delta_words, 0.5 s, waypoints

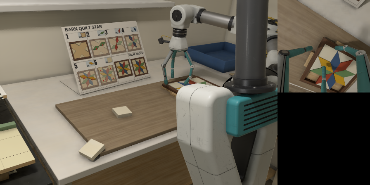R 198 469 1194, 3 100 1, 82 -3 58, 86, tips 0 -50 199, 43 25 199, -43 25 199. Base. Camera 1316, 3 41 91, 100 -7 0

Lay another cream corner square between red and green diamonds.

R left 139 up 12 near 155 cw 4 tipleft 1 open 1t500500500i500500500m500500500 B500500500
